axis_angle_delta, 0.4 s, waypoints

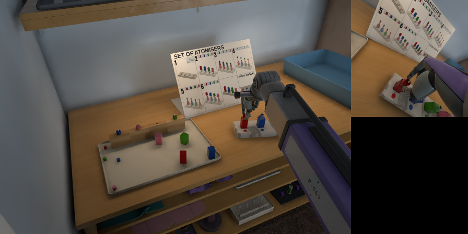R 616 -404 892, 0 0 -100, 76 -64 0, 7, tips 14 30 123, 16 67 122, 5 38 89, -9 33 81, -18 34 72. Base. Camera 170 331 1466, 63 -52 -57, -66 -75 -5

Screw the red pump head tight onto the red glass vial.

position: 0.0 0.0 0.1; rotation: -0.94 0.35 -0.01 0.5; gripper: 0.0; thumb: -1.2 0.9 -0.1; index: 1.1 -0.9 -0.1; middle: 0.0 0.0 0.0; ring: 0.0 0.0 0.0; little: 0.0 -0.1 -0.1
base: 0.0 0.0 0.0
